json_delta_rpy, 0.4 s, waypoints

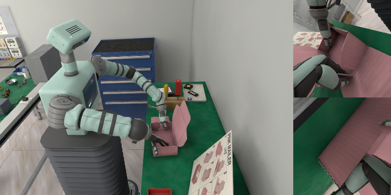R 432 -67 871, 48 -76 -44, 66 64 -39, 81, tips 8 -14 101, 19 80 106, 4 90 105. L 446 165 849, 25 2 -97, -9 100 0, 0, tips 10 -31 104, 18 -38 104, 4 -43 105. Base. Camera 444 -852 1745, -9 83 -55, 100 6 -6

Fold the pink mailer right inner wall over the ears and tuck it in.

{"right": {"position": {"x": 0.3, "y": -4.5, "z": 0.6}, "rotation": {"roll": -1.3, "pitch": -2.2, "yaw": -1.1}, "grip": 0.85, "thumb": {"thumb_x": 17.8, "thumb_y": 12.3, "thumb_z": 4.5}, "index": {"index_x": -1.9, "index_y": -6.1, "index_z": 1.0}, "middle": {"middle_x": 0.5, "middle_y": -0.1, "middle_z": -0.4}}, "left": {"position": {"x": 1.7, "y": -6.4, "z": 1.6}, "rotation": {"roll": 0.2, "pitch": -0.1, "yaw": 0.0}, "thumb": {"thumb_x": 10.0, "thumb_y": -39.0, "thumb_z": -25.0}, "index": {"index_x": -3.7, "index_y": 24.5, "index_z": -16.6}, "middle": {"middle_x": 1.0, "middle_y": 16.0, "middle_z": -10.0}}, "base": {"forward": 0.0, "left": 0.1, "turn_left": 0.0}}
